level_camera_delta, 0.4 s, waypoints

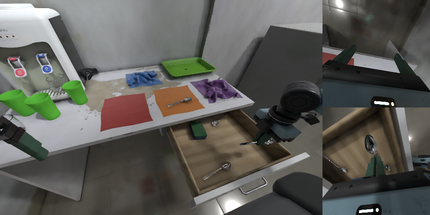R 379 401 237, 1 100 -7, 8 -7 -99, 4. L -306 232 90, 0 100 0, -96 0 -30, 110. Base. Head -17 43. Camera 514, 0 68 73, 100 0 0

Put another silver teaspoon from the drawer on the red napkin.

R413438521499500500496 L500500500 B500500500 E500500
